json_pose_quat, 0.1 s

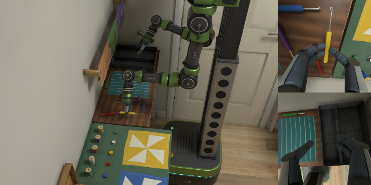R 436 -221 162, 50 0 -87, 0 -100 0, 59, tips 0 -39 145, 12 37 147, -12 37 147. L 437 282 60, 0 0 -100, -2 100 0, 8, tips 0 19 145, 12 -6 146, -12 -6 146. Base. Camera 181 1669 1506, 10 -73 -68, -99 -13 0
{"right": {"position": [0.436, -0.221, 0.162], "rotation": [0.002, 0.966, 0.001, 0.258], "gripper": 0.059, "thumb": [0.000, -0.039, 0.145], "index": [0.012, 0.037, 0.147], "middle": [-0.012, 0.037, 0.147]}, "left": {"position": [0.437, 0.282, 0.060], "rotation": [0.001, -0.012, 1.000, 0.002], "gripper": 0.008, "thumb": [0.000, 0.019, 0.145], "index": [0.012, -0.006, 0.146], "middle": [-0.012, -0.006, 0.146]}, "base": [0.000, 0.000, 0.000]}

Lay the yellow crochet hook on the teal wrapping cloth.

{"right": {"position": [0.437, -0.221, 0.162], "index": [0.012, 0.038, 0.146], "middle": [-0.012, 0.038, 0.146]}, "left": {"position": [0.442, 0.236, 0.062], "rotation": [0.000, -0.013, 1.000, 0.000], "gripper": 0.000, "thumb": [0.000, 0.010, 0.142], "index": [0.012, 0.001, 0.143], "middle": [-0.012, 0.001, 0.143]}}
